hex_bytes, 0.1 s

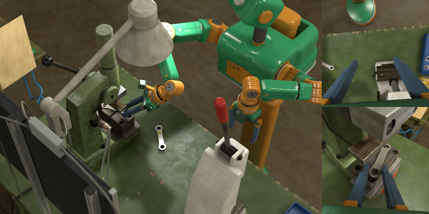R -136 1552 1201, -76 64 7, 12 3 99, 28. L 262 1449 1028, 0 100 0, 73 0 -69, 80. Camera 2582, 0 79 62, 100 1 0

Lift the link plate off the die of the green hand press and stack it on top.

7E67FC81780884D7EEFCD800800800800800800000
